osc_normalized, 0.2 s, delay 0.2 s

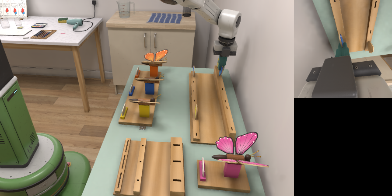R 950 124 112, 0 7 -100, -99 11 0, 2. Base. Camera 630 -910 638, -2 83 -56, 100 2 -2

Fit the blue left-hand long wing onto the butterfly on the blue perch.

[0.001, 0.020, 0.042, -0.073, 0.014, -0.001, 1.00, 0.000, 0.000, 0.000]
